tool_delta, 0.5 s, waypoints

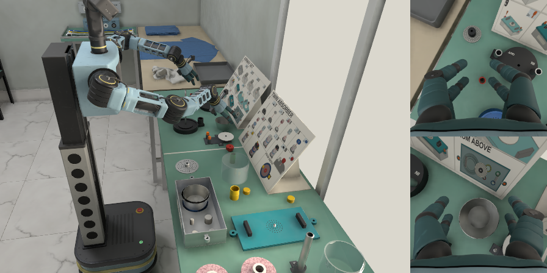R 130 812 1494, 44 80 41, 69 0 -73, 101, tips 19 -59 131, 19 59 131, -19 59 131, -19 -59 131. L -52 751 1820, 47 82 33, 58 0 -81, 37, tips 19 26 131, 19 -27 132, -19 -26 131, -19 27 132. Base. Camera 885, 2 54 84, 100 -3 0

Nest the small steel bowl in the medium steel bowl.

R492500510500500500479t500516500i500488501m500488501r500512500 L500500500500500500499t500500500i500500500m500500500r500500500 B500501500
